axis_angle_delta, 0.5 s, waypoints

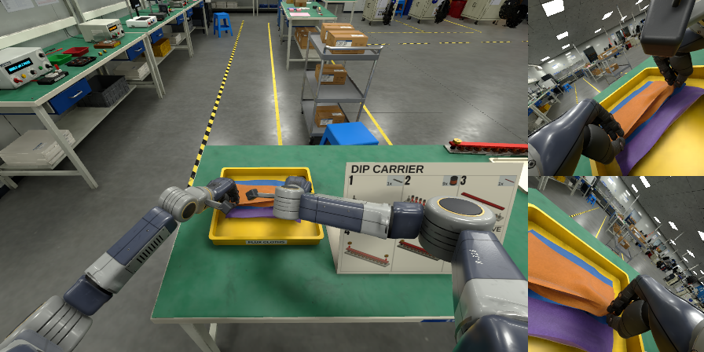R 613 -94 42, 23 -15 -96, 94 -21 25, 2, tips 15 33 124, 22 47 125, 4 52 125, -13 53 122, -29 55 110. L 606 95 42, 22 -28 -93, -91 30 -30, 0, tips 16 -34 123, 20 -49 125, 4 -50 124, -13 -53 122, -29 -54 110. Base. Head 0 43. Camera 117 0 612, 73 0 -68, 0 -100 0

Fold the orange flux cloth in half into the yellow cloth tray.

right position: -0.3 0.0 0.0; gripper: 3.2; thumb: -0.1 -0.9 0.0; index: -0.1 2.3 0.1; middle: 0.1 1.8 0.0; ring: 0.1 1.8 -0.1; little: 0.2 1.8 -0.1
left position: -0.4 -0.1 0.0; rotation: -0.88 0.11 -0.46 0.1; gripper: 3.2; thumb: -0.1 1.1 0.1; index: 0.1 -2.2 0.1; middle: 0.0 -2.0 0.1; ring: 0.1 -1.8 -0.1; little: 0.1 -1.8 -0.1
base: 0.0 0.0 0.0
head: 0.1 0.0
